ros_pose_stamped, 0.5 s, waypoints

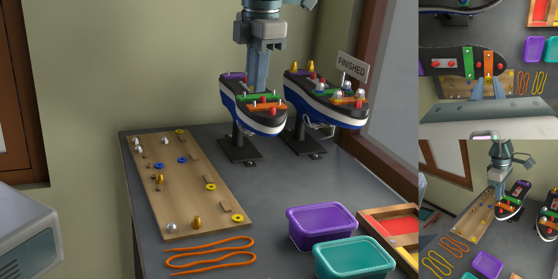R 571 -202 981, 1 -1 -100, -60 -80 0, 20. Base. Camera -107 -527 1229, 76 47 -44, 54 -84 3
pose: {position: {x: 0.5708, y: -0.2020, z: 0.9810}, orientation: {x: 0.949, y: -0.316, z: 0.004, w: 0.003}}
gripper: {position: 0.0195}
base: {forward: 0.0000, left: 0.0000, turn_left: 0.000}

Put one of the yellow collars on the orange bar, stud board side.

pose: {position: {x: 0.5698, y: -0.2028, z: 0.9675}, orientation: {x: 0.949, y: -0.316, z: 0.004, w: 0.003}}
gripper: {position: 0.0000}
base: {forward: 0.0003, left: 0.0000, turn_left: 0.000}
